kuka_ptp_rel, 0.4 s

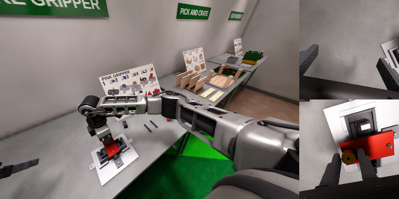R joints 69 5 -81 77 -112 92 148, 445 37 83, 0 0 -100, -98 -21 0, 31. L joints -1 57 6 132 -122 79 14, 410 296 176, 55 -20 -81, -34 -94 0, 110. Torso joints 439. Base. Camera 118 -37 525, 71 -34 -61, -43 -90 0

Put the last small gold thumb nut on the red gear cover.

R: PTP_REL {A1 1.96, A2 0.23, A3 -2.69, A4 -0.18, A5 2.71, A6 -1.89, A7 -28.13}
